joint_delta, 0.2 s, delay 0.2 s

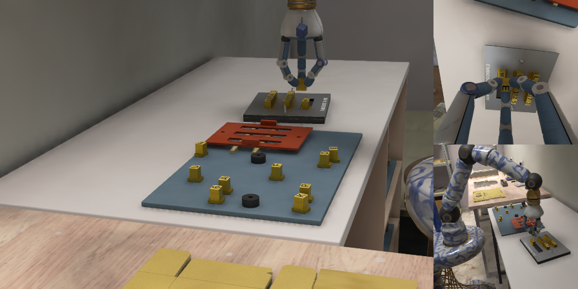R joints 10 24 -22 97 10 61 -18, 469 -209 80, 0 1 -100, 95 -30 -1, 13, tips 0 -15 146, 14 7 146, -11 6 145. Torso joints 462. Base. Camera 165 1185 395, 32 -90 -31, -94 -33 -3

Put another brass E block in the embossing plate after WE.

R516531469488526487502487t500505498i493494496m505497497 B500500500
